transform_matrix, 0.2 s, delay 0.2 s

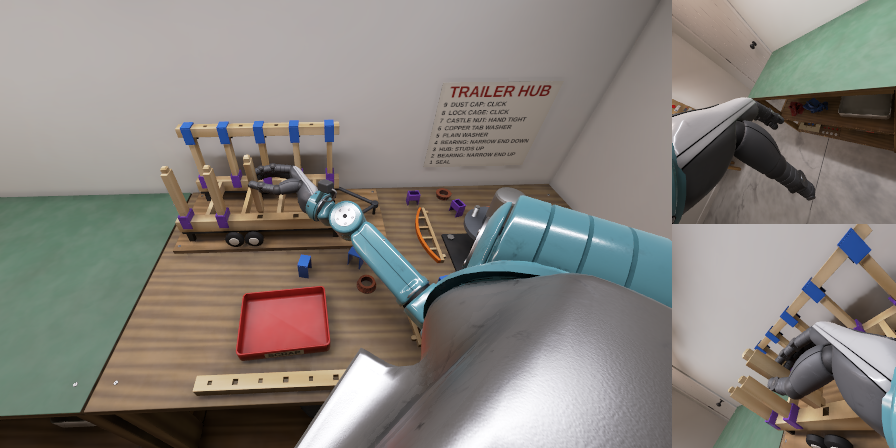R 547 -401 190, 79 60 9, 61 -80 0, 20, tips 15 27 124, 21 61 125, 4 62 125. L 472 377 242, 0 0 -100, -100 0 0, 96, tips 15 12 123, 21 -106 124, 4 -106 125. Base. Head -54 44. Camera 98 -67 562, 42 -59 -69, -81 -58 0
right matrix: -0.075 0.606 0.792 0.547 -0.055 -0.796 0.603 -0.401 0.996 0.002 0.093 0.190; gripper: 0.020; thumb: 0.015 0.027 0.124; index: 0.021 0.061 0.125; middle: 0.004 0.062 0.125
left matrix: 0.001 -1.000 -0.001 0.472 -1.000 -0.001 0.001 0.377 -0.001 0.001 -1.000 0.242; gripper: 0.096; thumb: 0.015 0.012 0.123; index: 0.021 -0.106 0.124; middle: 0.004 -0.106 0.125
base: 0.000 0.000 0.000
head: -0.949 0.760

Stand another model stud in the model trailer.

right matrix: -0.073 0.608 0.790 0.546 -0.055 -0.794 0.606 -0.401 0.996 0.001 0.092 0.187; gripper: 0.005; thumb: 0.017 0.048 0.118; index: 0.020 0.045 0.119; middle: 0.004 0.056 0.122
left matrix: 0.001 -1.000 -0.001 0.472 -1.000 -0.001 0.001 0.378 -0.001 0.001 -1.000 0.241
